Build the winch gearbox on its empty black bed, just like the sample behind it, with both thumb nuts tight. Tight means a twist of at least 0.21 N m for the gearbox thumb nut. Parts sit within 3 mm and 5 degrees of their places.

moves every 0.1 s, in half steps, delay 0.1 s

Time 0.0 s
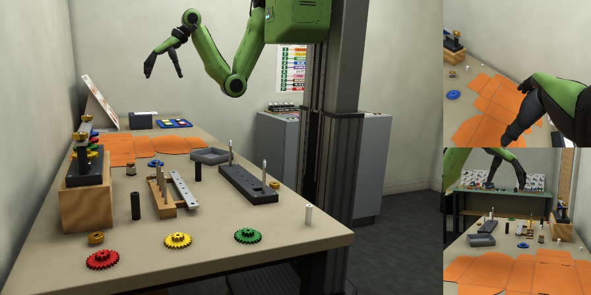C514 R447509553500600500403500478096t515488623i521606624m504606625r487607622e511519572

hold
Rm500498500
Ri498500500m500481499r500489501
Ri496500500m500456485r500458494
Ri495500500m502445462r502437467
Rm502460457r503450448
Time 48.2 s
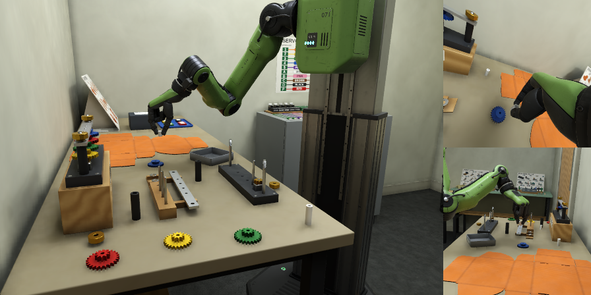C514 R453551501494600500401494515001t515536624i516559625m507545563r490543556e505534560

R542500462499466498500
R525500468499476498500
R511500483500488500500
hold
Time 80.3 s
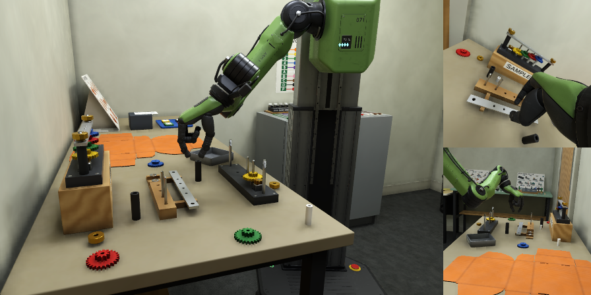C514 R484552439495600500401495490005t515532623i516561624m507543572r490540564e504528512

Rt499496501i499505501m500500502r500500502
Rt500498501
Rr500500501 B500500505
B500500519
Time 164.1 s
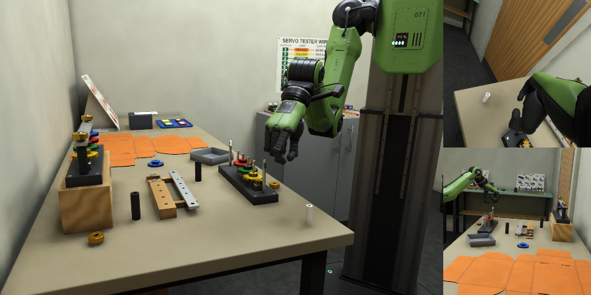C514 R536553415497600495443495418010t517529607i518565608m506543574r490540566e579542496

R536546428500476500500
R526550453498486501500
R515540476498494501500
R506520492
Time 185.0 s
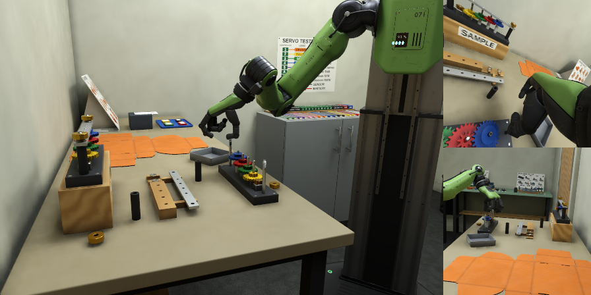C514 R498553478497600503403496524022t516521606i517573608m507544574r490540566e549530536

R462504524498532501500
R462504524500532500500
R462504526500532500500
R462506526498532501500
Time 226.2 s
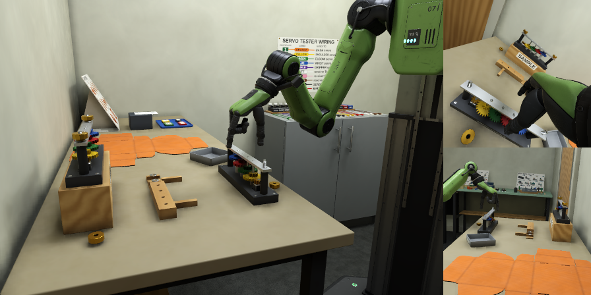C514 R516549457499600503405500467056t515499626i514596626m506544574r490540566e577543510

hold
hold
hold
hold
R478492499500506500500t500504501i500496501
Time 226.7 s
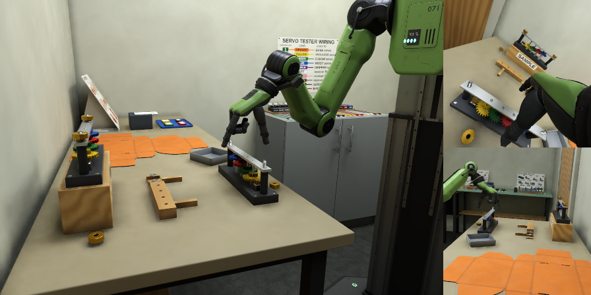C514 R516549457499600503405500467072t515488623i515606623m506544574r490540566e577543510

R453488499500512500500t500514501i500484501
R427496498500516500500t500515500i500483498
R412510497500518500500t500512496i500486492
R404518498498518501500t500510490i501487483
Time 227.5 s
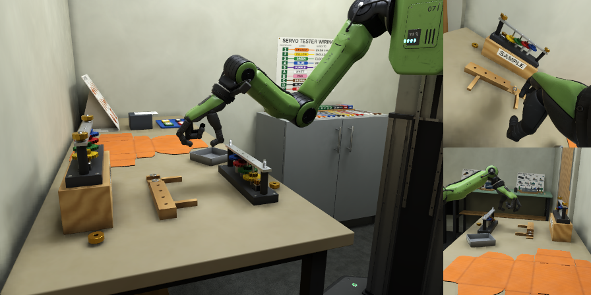C514 R484553456501600502401501487027t516517608i516574608m506544574r490540566e561534504

R404536499497506503500t501504499i501496500
R407540501
R413540499t500499500i500499500
R432542500t500501500
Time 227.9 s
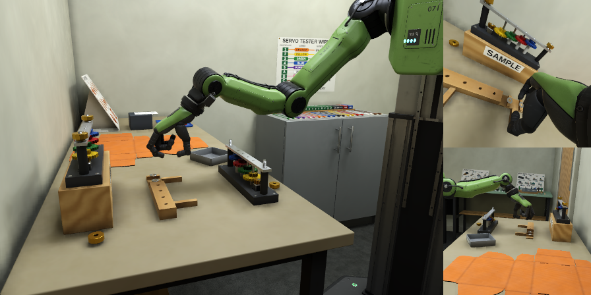C514 R464561455501600501400501491018t517523606i517569608m506544574r490540566e551525498

R454536501499498503500t500499500i500499499
R477524502t500503499i501495498m500500498r500500499
Rt500501500i500498500m500499500r499500500
Rt500505499i500497499m500500499r500500498
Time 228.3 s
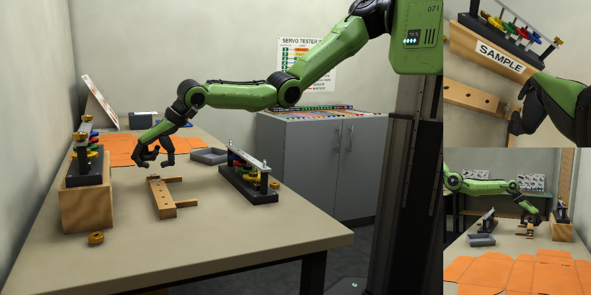C514 R456568455500600500401500490015t517524606i518566607m506544573r490540566e545517493

Rt500501501i499503501m500500501r500500501
hold
Rr500500501
R499510498500498500500t500499500i500501500
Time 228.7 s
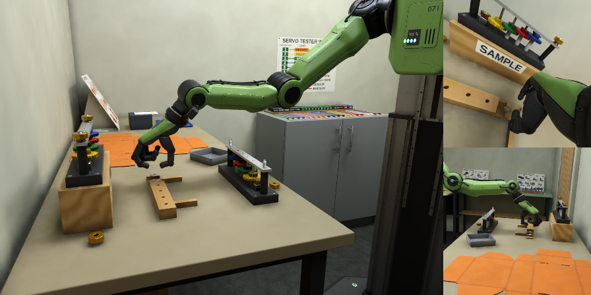C514 R456568455500600500401500490015t517526607i517568608m506543574r490540566e546518493

R500526494500496500500
R501538491500494500500
R502540493
R501530496500496500500
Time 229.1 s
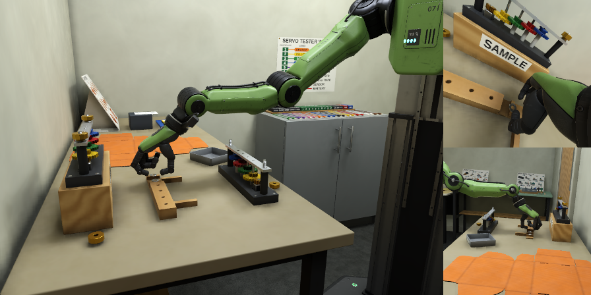C514 R456574454500600500401500487015t517525606i517568608m506544574r490540566e545517492

hold
hold
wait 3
R501500502
hold
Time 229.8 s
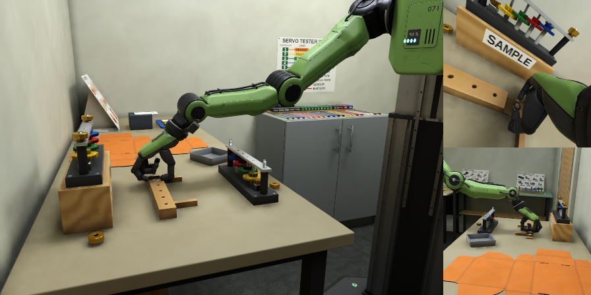C514 R456576454500600500401500486015t517525606i517569607m506544574r490540566e545517490

hold
hold
Rt500505500i500495500
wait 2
Rt501502500i501495500
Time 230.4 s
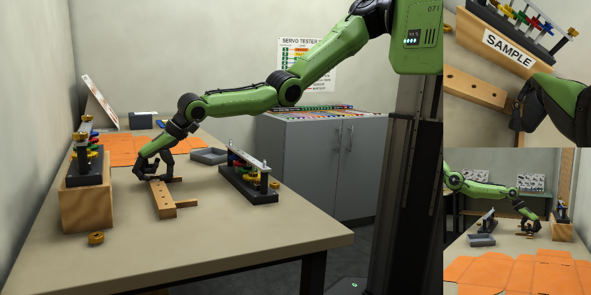C514 R456576454500600500401500486009t517529607i518565607m506544574r490540566e545517491

hold
Rt500502500i500496501
Rt500503500i500496501
Ri500498500
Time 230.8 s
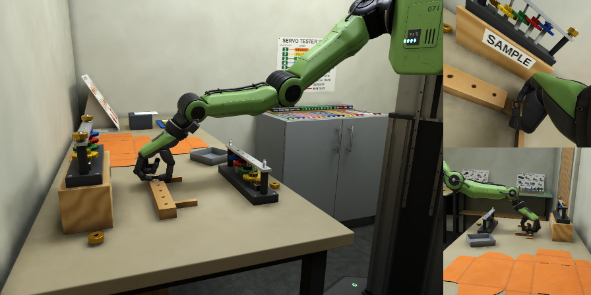C514 R456576454500600500401500486006t517531607i518560608m506544574r490540566e545517491

Rt500501499i500498499
Rt501503497i501496497m500500497r500500497
hold
Rt501504498i501495498m500500497r500500497
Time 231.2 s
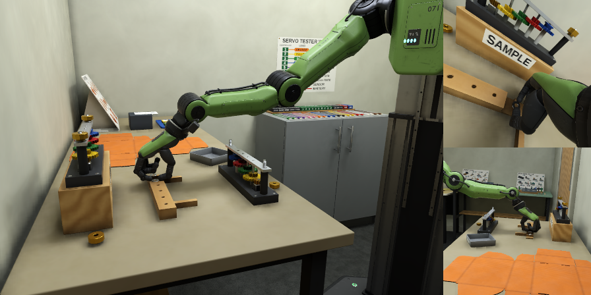C514 R456576454500600500401500486005t518532607i518560608m506544572r490540564e545517491

Rt500504498m500500497r500500497
Rm500500497
Rm500500497r500500497
R504488499
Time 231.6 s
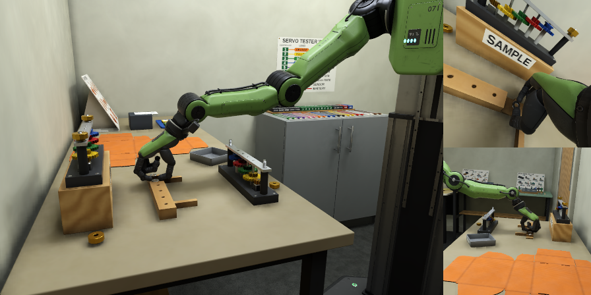C514 R456576454500600500401500486005t518532607i518560608m507544568r490540561e545517491

R511466496500502500500m500500497r500501498
R530444489t500503498
R560438479500498500500t500502499i500496499m500501499r500502499
R583444471500492500500m500500501r500501500
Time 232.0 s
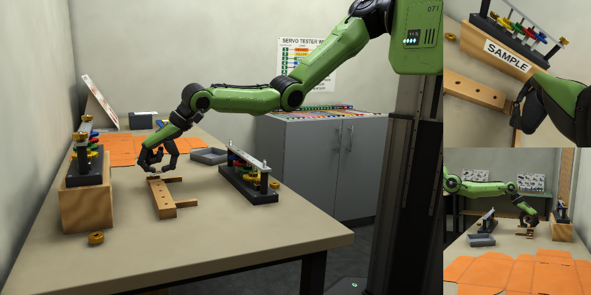C514 R460568453500600500401500486005t518532607i518560608m507544565r490541559e548520493

R594452467502486499500i501495498r500500501
R599460463501482497500t500503498i501495497m500500501
R601464461499480498500
R603468460499476498500t500504498m500501499r500501499
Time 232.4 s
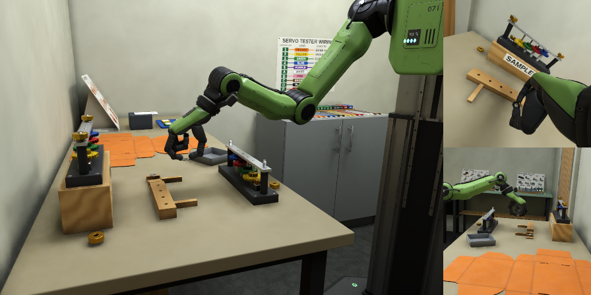C514 R480558446499600500403499476005t517532607i518560609m507544566r490542559e558531496

R605472461499474498500
R604476459499470498500m500500498r500501498
R604480459501468497500
R603486460501466497500
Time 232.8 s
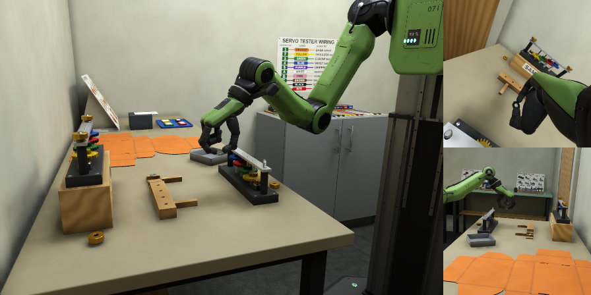C514 R501552439499600500409499458006t517532607i518560608m507544565r490543558e569538495

R599490463499466498500
R586498468500468500500
R570508471500474500500
R546514480499482498500
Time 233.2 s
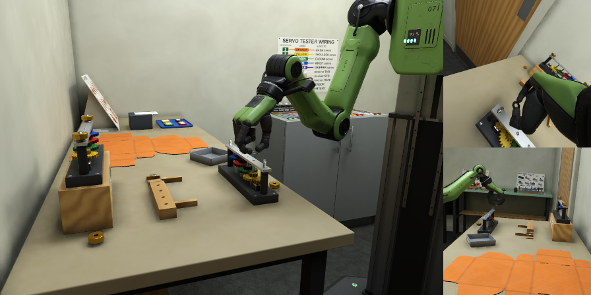C514 R520551432499600500421499438005t517532607i518560608m507544564r490543557e582543490

R522510490t500502499i501496498m500500501r500499501
Rm500500502r500499502
hold
Rt500502498m500500502r500500502
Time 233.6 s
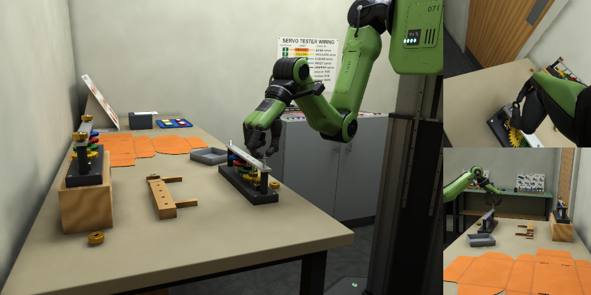C514 R524553430500600500425500434005t517531607i518560608m507544566r490542559e587544488

hold
hold
R500504500
R500508500
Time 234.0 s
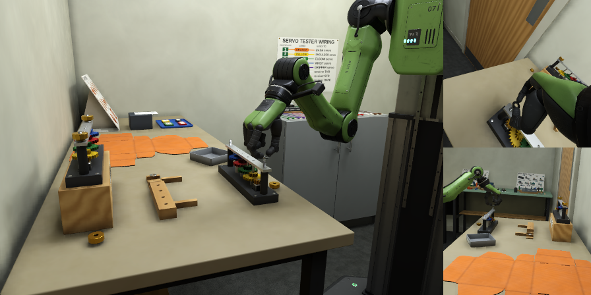C514 R524553430500600500425500434005t517531607i518560608m506544567r490542560e587544488

R500510500
R500510500
R500510500
R500510500
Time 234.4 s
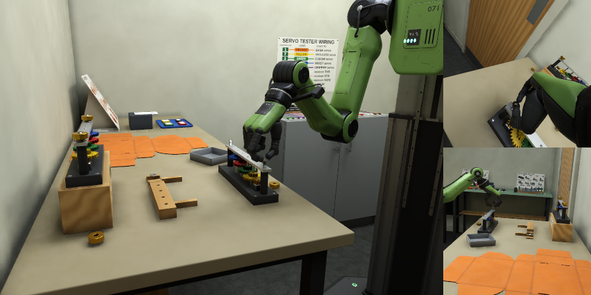C514 R524555430500600500425500434005t517531607i518560608m506544567r490542560e587544489

R500510500
R500510500
R500510500500500500500
R500510500
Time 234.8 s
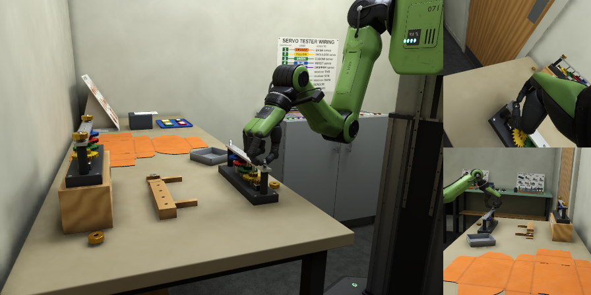C514 R524557430500600500425500434005t517531607i518560608m506544567r490542560e588545490

R500510500
R500510500
hold
R500502500
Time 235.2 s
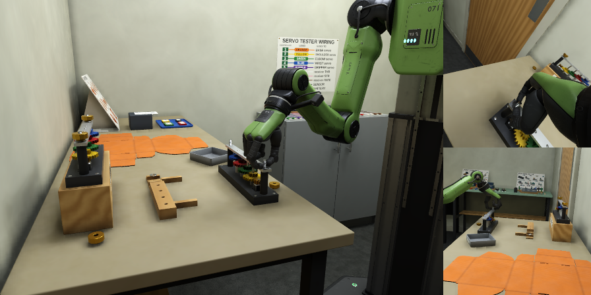C514 R524559430500600500425500434005t517531607i518560608m506544567r490542560e589545490

hold
R500502500
Rt500502499i500497499m500500501
Rt500501500i500499500m500500501
Rt500499500i500501500m500500499
Rt500497500i500502500m500500499
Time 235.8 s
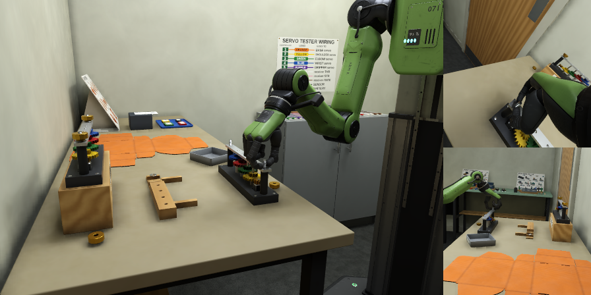C514 R524559430500600500425500434006t517531607i518560608m506544568r490542560e589545490

Rt500496501i500504500
Rt500495500i500505500
Rt500493500i499509500m500500503r500499503
Rt499494500m500499505r500499504
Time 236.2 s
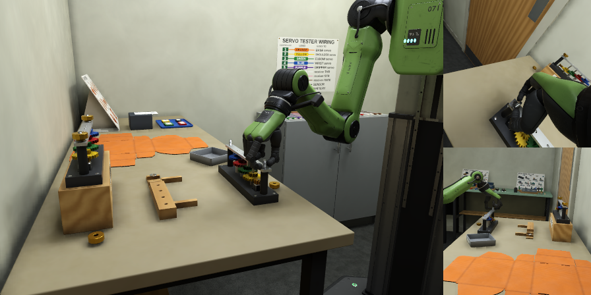C514 R524559430500600500425500434012t517527607i518564608m507544567r490542560e589545490

Rt499495500i499503500m500500505r500499504
Rt500501500m500500504r500499503
Ri500499500
Rt500503500
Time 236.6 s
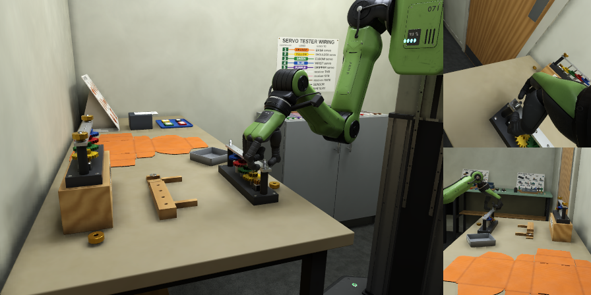C514 R524559430500600500425500434018t517523607i517569608m507544573r490540565e589545490

Rm500500501r500500501
hold
hold
R500472500
R492448496
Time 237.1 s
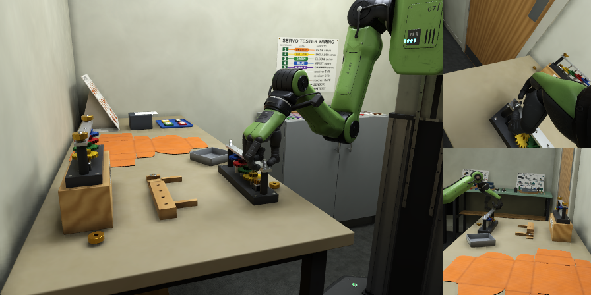C514 R524559430500600500425500434016t517525607i517569608m506544574r490540566e589545490

R461454480500504500500
R427478462500508500500
R408506449500508500500
R406528448500508500500
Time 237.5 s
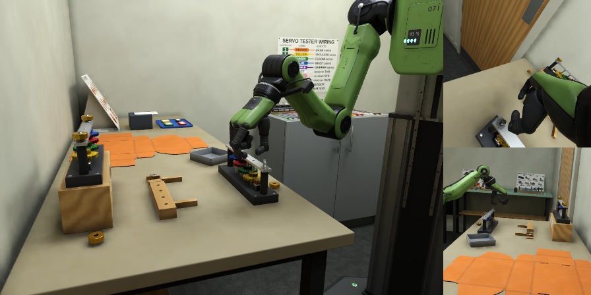C514 R514551425500600500422500437016t517525607i517569608m506544574r490540566e580541485

R406538450500506500500
R407542452501506502500
R412544454499504503500
R417546457499504503500
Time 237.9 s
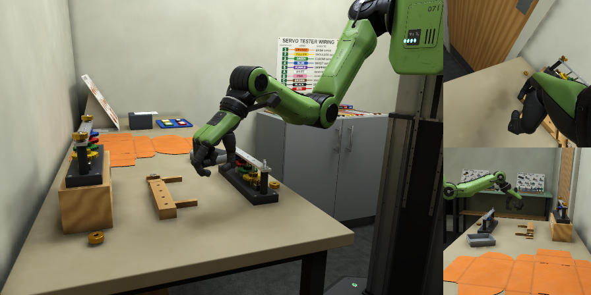C514 R495559414501600501420501440016t517525607i517569608m506544574r490540566e567531477

R428540464499504503500
R441532472
R464520483
hold
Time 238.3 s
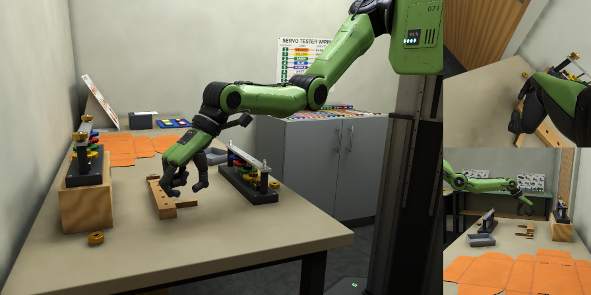C514 R481567407501600501419501442016t517525607i517569608m506544574r490540566e557518469

R498504501
hold
hold
hold
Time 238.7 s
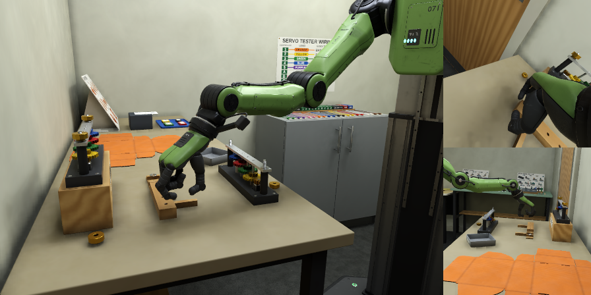C514 R480568407500600500419500442016t517525607i517569608m506544574r490540566e555516469

B502500493
B505500479
R499500503 B510500460
B514499445
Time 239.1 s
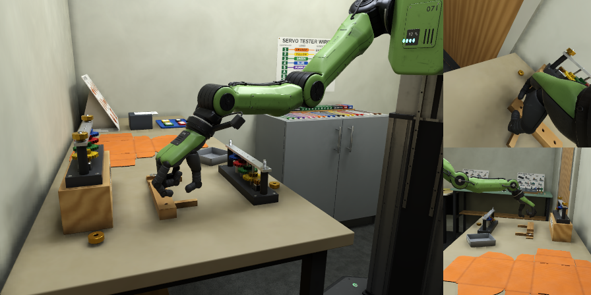C514 R476567412500600500417500445016t517525607i517569608m506544574r490540566e554516470

B516499434
R500502500 B517499431
B517499432
R500498500 B515499438
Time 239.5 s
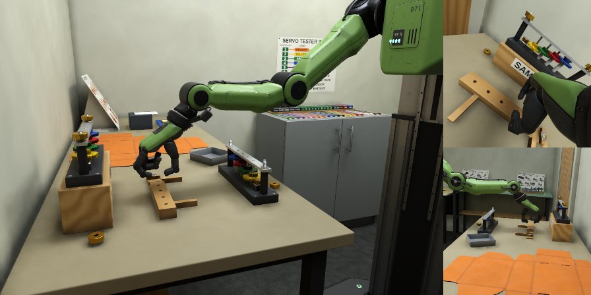C514 R459568443500600500408500462016t517525607i517569608m506544574r490540566e548516484

B512499450
R500498500 B509500467
R501498497 B504500485
R502498495
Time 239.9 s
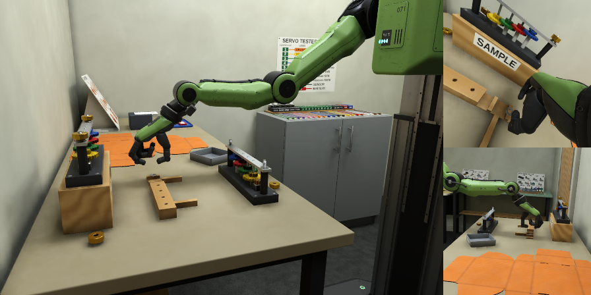C514 R451568465500600500403500474016t517525607i517569608m506544574r490540566e544516496

hold
hold
hold
hold
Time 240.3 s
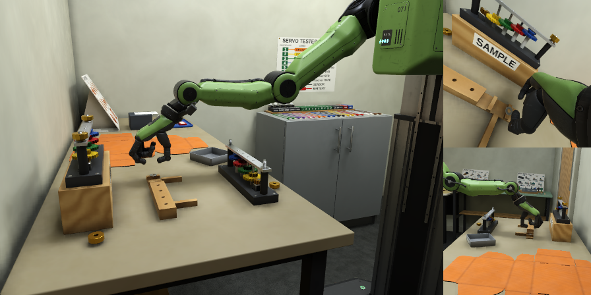C514 R452567465500600500403500474016t517525607i517569608m506544574r490540566e544516497

hold
hold
R502518499
R504538499
R503544497
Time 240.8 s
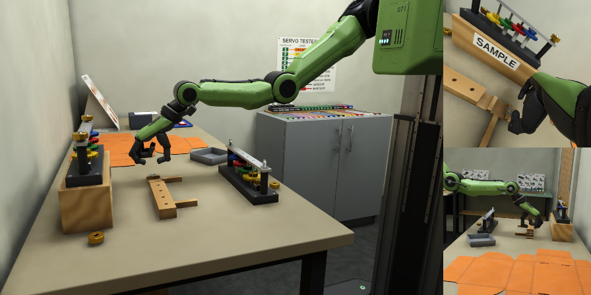C514 R452569465500600500404500474016t517525607i517569608m506544574r490540566e544516497

R501534497500500500500
R500520500
hold
hold
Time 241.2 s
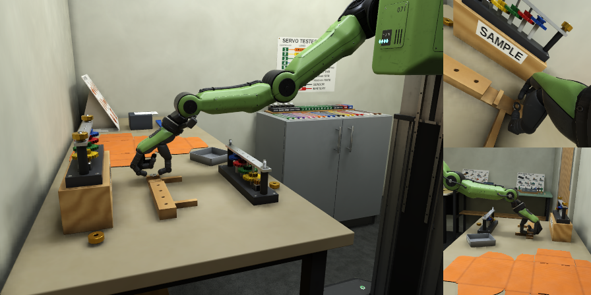C514 R452576464500600500404500473016t517525607i517569608m506544574r490540566e543515496

Rt500503500i500496500
Rt501504500i501495500
Ri500500499
Rt501503500i500501500
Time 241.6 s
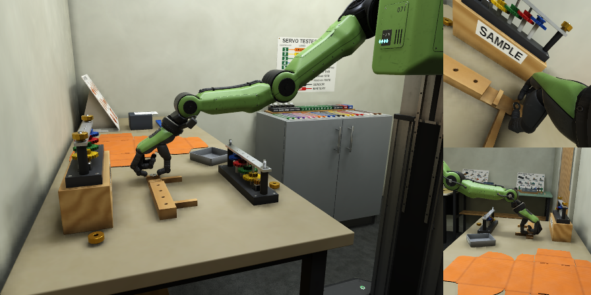C514 R452576464500600500404500474012t517528607i518567608m506544574r490540566e543515496

Ri499502500
Rt500502500
Rt500502499
Rt500503499
Rt500502500
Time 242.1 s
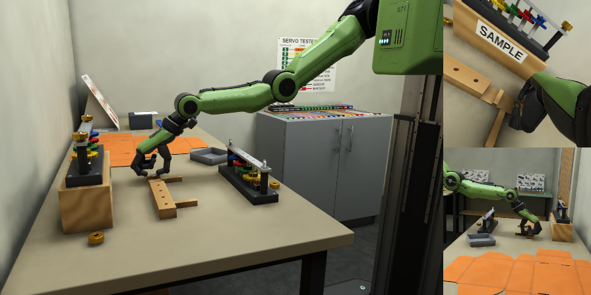C514 R452576464500600500404500474009t518531606i517567607m507544574r490540566e543515496

hold
Rt500501500
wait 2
Rt500499499i500498499m500500499r500500499
Rt500500499i501496499m500500497r500500497
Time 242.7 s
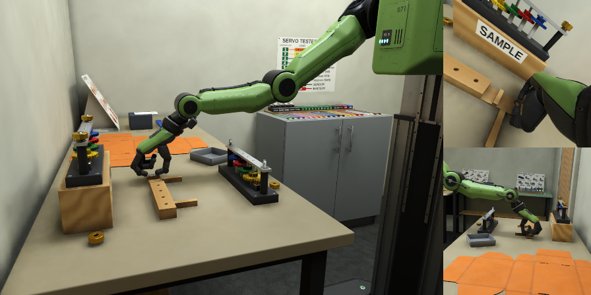C514 R452576464500600500404500474007t518534606i517567607m507544574r490540566e543515496

hold
Rt500501500m500500497r500500497
Rt500502500i500498500m500500497r500500497
Rm500500497
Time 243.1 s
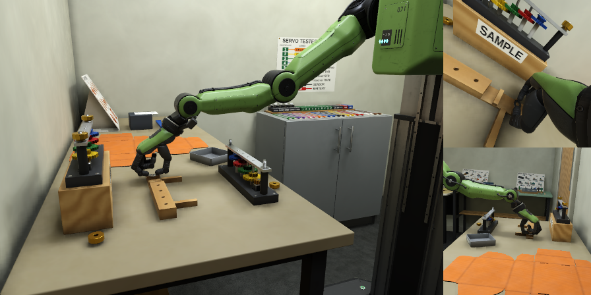C514 R452576464500600500404500474005t518533606i518564607m507544571r490540563e543515496

Rt500502499m500500497r500500497
Ri500497499m500500497
Rt500503499m500500497r500501498
Rr500501498
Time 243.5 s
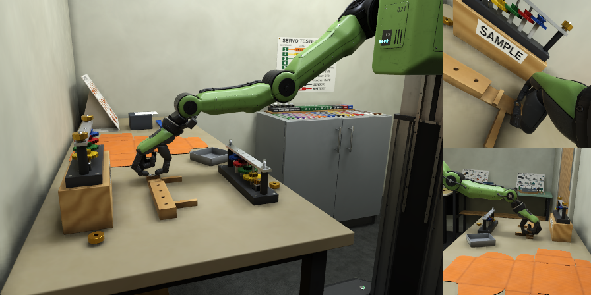C514 R452576464500600500404500474005t518534606i518564607m507544567r490540559e543515496

Rm500501498
Rr500501499
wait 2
R507478502
R517454505
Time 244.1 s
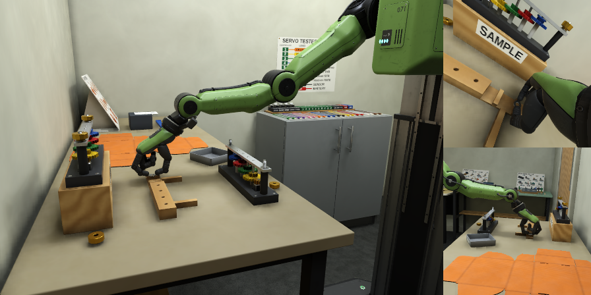C514 R452576464500600500404500474005t518534606i518564607m507545564r490542557e543515496

R536442513500502500500
R556444521
R573450527500502500500
R583452530500502500500
